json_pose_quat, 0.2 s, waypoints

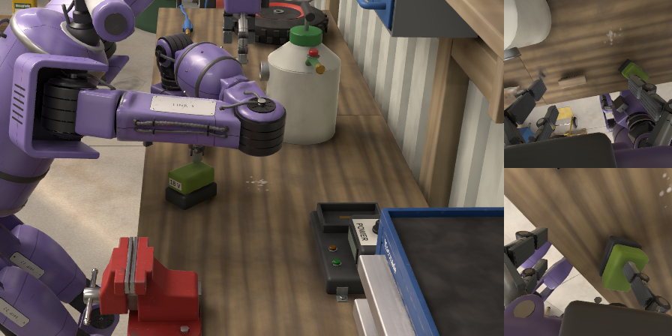R 312 58 81, 0 0 -100, 68 -74 0, 128. L 461 162 285, 0 0 -100, 0 -100 0, 128. Camera 334 -1694 957, 8 88 -46, 100 -7 3
{"right": {"position": [0.312, 0.058, 0.081], "rotation": [0.001, 0.932, 0.363, 0.002], "gripper": 0.128}, "left": {"position": [0.461, 0.162, 0.285], "rotation": [0.001, 1.000, 0.000, 0.000], "gripper": 0.128}}

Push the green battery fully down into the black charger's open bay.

{"right": {"position": [0.322, 0.034, 0.081]}}
